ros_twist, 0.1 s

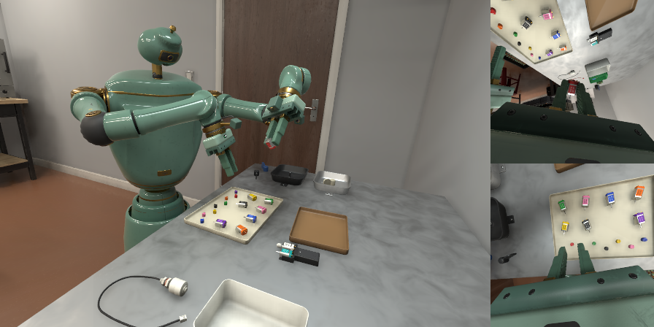R 560 111 100, 26 31 -91, 63 -77 -8, 22. L 702 150 221, 35 -58 -73, 93 13 35, 19. Camera 1206 -244 358, -81 51 -30, 52 85 4

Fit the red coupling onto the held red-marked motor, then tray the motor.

right_twist: {linear: {x: 0.004, y: 0.038, z: -0.120}, angular: {x: -0.49, y: 0.13, z: 0.05}}
right_gripper: {position: 0.022}
left_twist: {linear: {x: 0.014, y: 0.047, z: 0.019}, angular: {x: -0.02, y: -0.03, z: 0.15}}
left_gripper: {position: 0.000}
